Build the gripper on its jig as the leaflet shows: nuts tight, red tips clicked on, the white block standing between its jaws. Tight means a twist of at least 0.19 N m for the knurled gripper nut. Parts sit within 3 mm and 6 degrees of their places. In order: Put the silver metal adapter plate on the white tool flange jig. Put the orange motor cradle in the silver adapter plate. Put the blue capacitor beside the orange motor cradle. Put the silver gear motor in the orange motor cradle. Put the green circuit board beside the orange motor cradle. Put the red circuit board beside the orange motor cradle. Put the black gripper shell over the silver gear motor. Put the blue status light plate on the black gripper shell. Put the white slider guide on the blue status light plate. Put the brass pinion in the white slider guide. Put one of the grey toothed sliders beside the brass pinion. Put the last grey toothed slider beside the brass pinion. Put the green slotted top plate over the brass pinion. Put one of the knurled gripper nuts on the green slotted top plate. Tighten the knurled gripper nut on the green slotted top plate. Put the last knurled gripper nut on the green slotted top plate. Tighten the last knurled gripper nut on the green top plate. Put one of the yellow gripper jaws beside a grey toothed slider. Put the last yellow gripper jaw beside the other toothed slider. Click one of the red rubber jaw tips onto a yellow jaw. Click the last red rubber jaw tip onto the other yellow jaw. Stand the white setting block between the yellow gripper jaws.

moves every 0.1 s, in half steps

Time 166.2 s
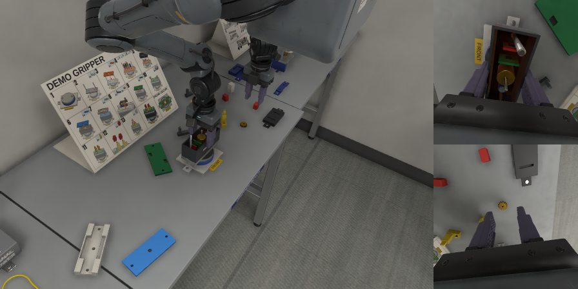C544 R551687502501600500584499446040e581573559 L507696455500600500415500553056e457585418

hold
hold
L500494500
L499474497
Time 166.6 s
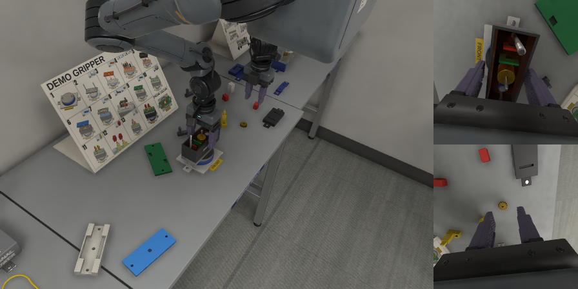C544 R551687502501600500584499446040e581573559 L507695455500600500415500553070e456585418

L495454490
L487446468499502502500
L481452443e459468468
L473476418500504500500e455474444
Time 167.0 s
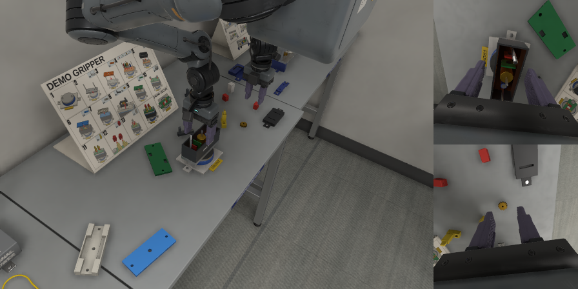C544 R551687502501600500584499446040e581573559 L504685446500600500416500555070e450579414

L467500397500506500500
L466516392500506500500e462508390
L466524392500506500500e473524361
L467526390498506499500e483522346
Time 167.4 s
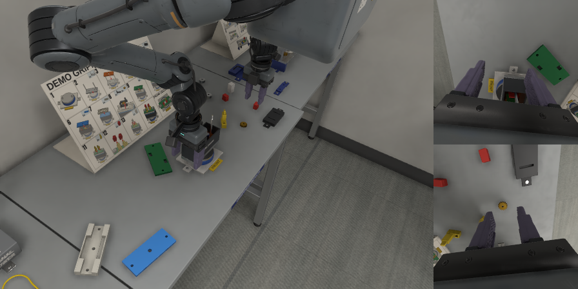C544 R551687502501600500584499446040e581573559 L496688422500600500419500559070e441580390

L467524390500506500500e497512341
L466524392500506500500e509500341
L464524391500506500500e521490344
L463526392500506500500e533482351
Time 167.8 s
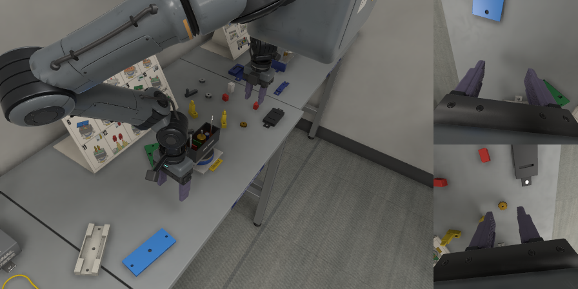C544 R551687502501600500584499446040e581573559 L488694398500600499422500562070e443580356

L466526392500506500500e540474367
L466524392502506501500e541466389
L465526396502506501500e535464413
L469534406500506500500e534476434
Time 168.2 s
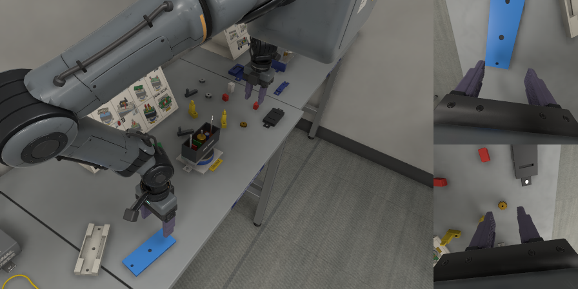C544 R551687502501600500584499446040e581573559 L480700375500600499424500565070e451574331

L474542425e528494459
L486544454
L494538482
L498522499
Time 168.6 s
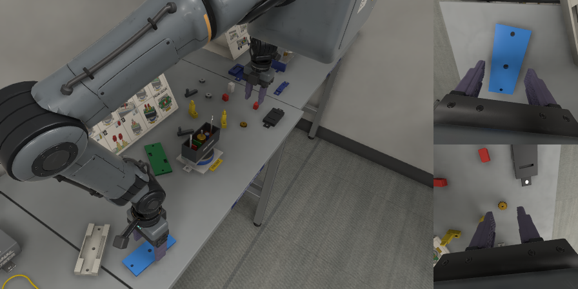C544 R551687502501600500584499446040e581573559 L477708366500600499425500566070e455575327

hold
hold
hold
L500512500
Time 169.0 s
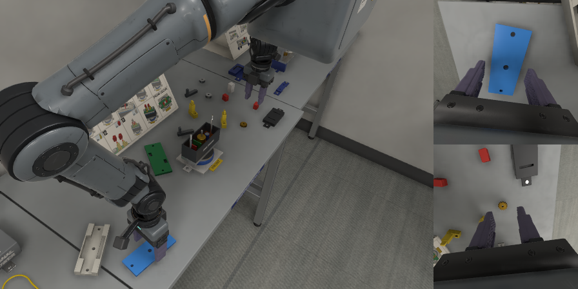C544 R551687502501600500584499446040e581573559 L477709366500600499425500566070e455576327

L500524500
L500524500
L500518500
hold
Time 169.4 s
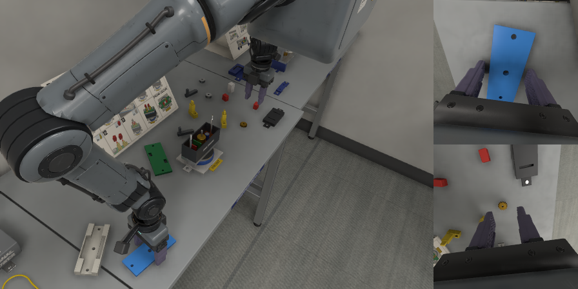C544 R551687502501600500584499446040e581573559 L477714366500600499425500566070e455579330

hold
hold
L500500500500498500476
hold
hold
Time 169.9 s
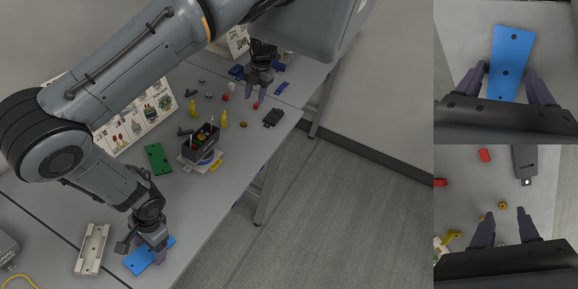C544 R551687502501600500584499446040e581573559 L477713366500600499424500565070e455579330

hold
hold
hold
hold
hold
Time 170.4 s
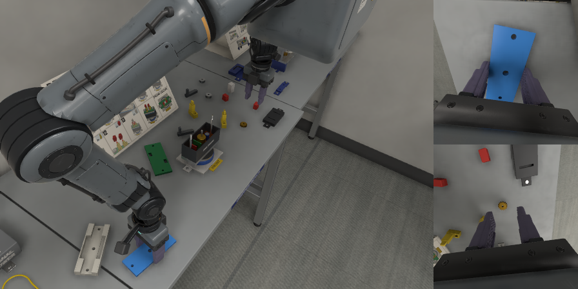C544 R551687502501600500584499446040e581573559 L477713366500600500424500565056e455579330

L500492500
L499476502
L500454507
L506430518
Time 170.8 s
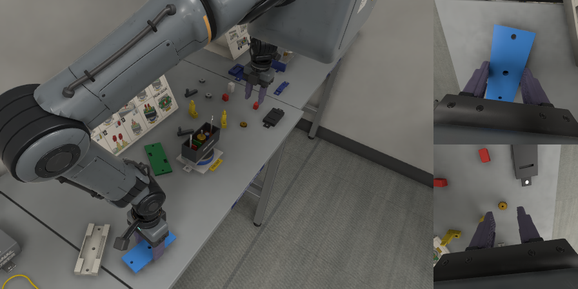C544 R551687502501600500584499446040e581573559 L477708367500600500424500565056e455576327

L513416536
L520416559500496500500e487472499
L525426581500494500500
L530440596500496500500
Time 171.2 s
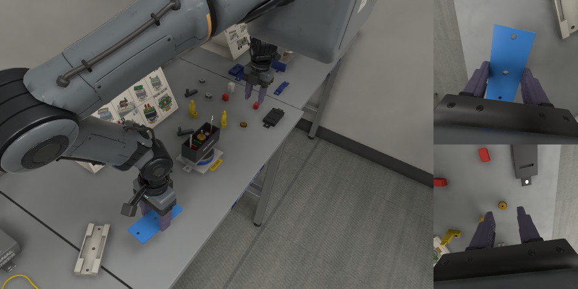C544 R551687502501600500584499446040e581573559 L481690379499600500423500564056e453570327

L534454601500496500500
L535462604500494500500e464548604
L534466608498494499500e462550622
L534466608498494499500e473548634
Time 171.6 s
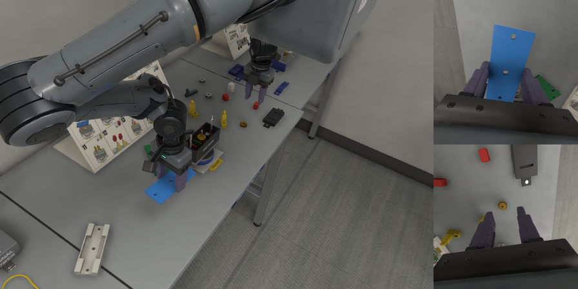C544 R551687502501600500584499446040e581573559 L489681402500600500420500561056e445579347

L534466608500494500500e483540638
L535466606500494500500e487522650
L534466608500494500500e485488669
L534466608498494499500e489454681
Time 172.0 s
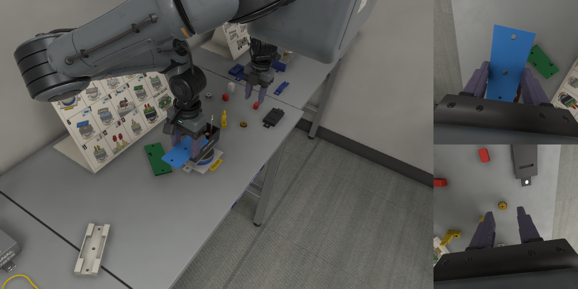C544 R551687502501600500584499446040e581573559 L497673426500600501418500557056e442583380

L534468605498494499500e502432675
L535472604500494500500e520434654
L532488593500496500500e531468609
L525514577e536504567
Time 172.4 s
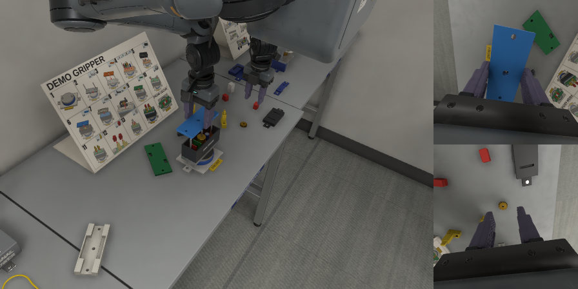C544 R551687502501600500584499446040e581573558 L504668448500600500416500554056e446572413

L518534551e531520538
L508540526
L504532509
L500516500
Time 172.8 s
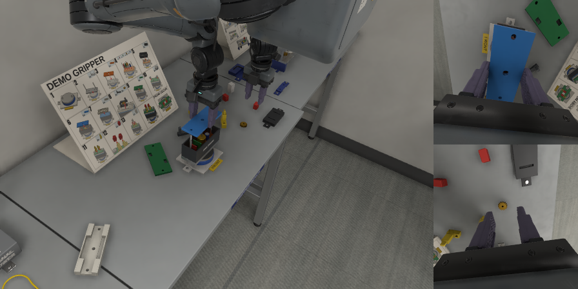C544 R551687502501600500584499446040e581573559 L507676455500600500416500554056e451576418

hold
hold
L500498500500498500500
hold
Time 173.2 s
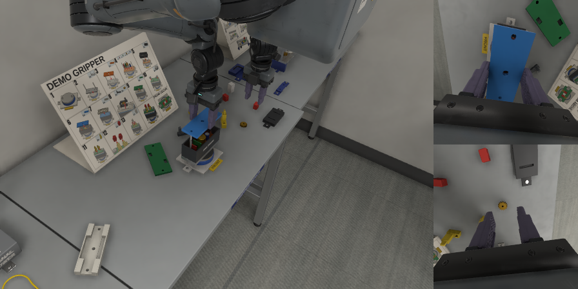C544 R551687502501600500584499446040e581573559 L507676455500600500415500553056e451577418

hold
L500502500
L500504500
L500510500
